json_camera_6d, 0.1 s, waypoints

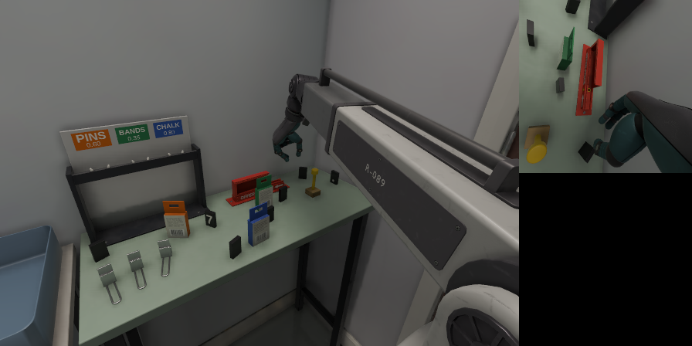R 110 -60 846, 42 69 58, -90 27 33, 26, tips 14 27 122, 24 68 122, 6 68 123, -9 31 79, -18 32 70. Base. Camera 424, -1 -90 -43
{"arm": {"position": [0.110, -0.060, 0.846], "rotation": [-0.072, 0.665, -0.743, -0.902, 0.274, 0.333], "gripper": 0.026, "thumb": [0.014, 0.027, 0.122], "index": [0.024, 0.068, 0.122], "middle": [0.006, 0.068, 0.123], "ring": [-0.009, 0.031, 0.079], "little": [-0.018, 0.032, 0.070]}, "base": [0.000, 0.000, 0.000]}

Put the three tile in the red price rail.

{"arm": {"position": [0.123, -0.062, 0.858], "rotation": [0.229, 0.616, -0.753, -0.908, 0.415, 0.063], "gripper": 0.025, "thumb": [0.015, 0.027, 0.122], "index": [0.024, 0.068, 0.122], "middle": [0.006, 0.068, 0.123], "ring": [-0.009, 0.032, 0.079], "little": [-0.018, 0.032, 0.071]}, "base": [-0.001, 0.000, 0.000]}
